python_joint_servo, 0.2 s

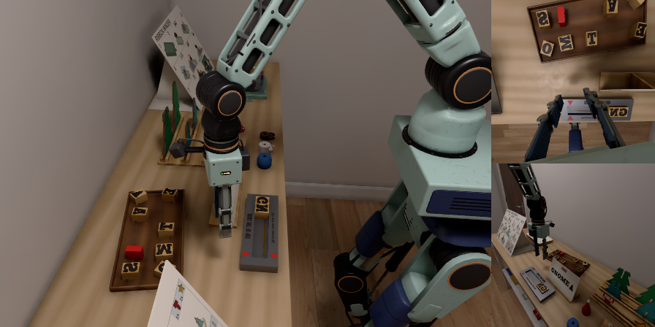R joints -3 39 18 108 -19 37 19, 477 143 911, -1 -1 -100, 26 -97 1, 50. Torso joints 418. Base. Camera 406 771 1489, 4 -82 -57, -100 -6 3
arm.servo_j([-0.061, 0.674, 0.318, 1.887, -0.339, 0.645, 0.326])
arm.gripper.move(0.050)
torso.move(0.418)
base.move(0.000, 0.000, 0.000)

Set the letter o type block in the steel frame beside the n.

arm.servo_j([-0.034, 0.763, 0.391, 1.742, -0.416, 0.724, 0.067])
